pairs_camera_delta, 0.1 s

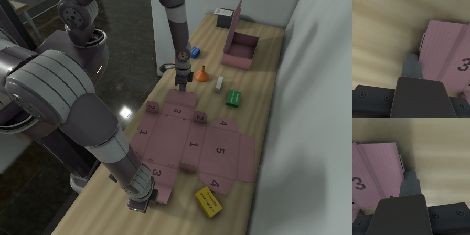R -100 278 654, 0 60 80, -25 77 -58, 0. L 30 -130 961, 1 60 80, -25 78 -58, 0. Base. Camera 714, 0 -60 -80

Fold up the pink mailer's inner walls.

R: position x=+1 y=-13 z=-4 rotation rx=+0.0 ry=-0.1 rz=+0.0 grip=+1 | L: position x=-2 y=+0 z=-12 rotation rx=-0.1 ry=-0.1 rz=+0.0 grip=+1 | base forward=+0 left=+0 turn_left=+0.0
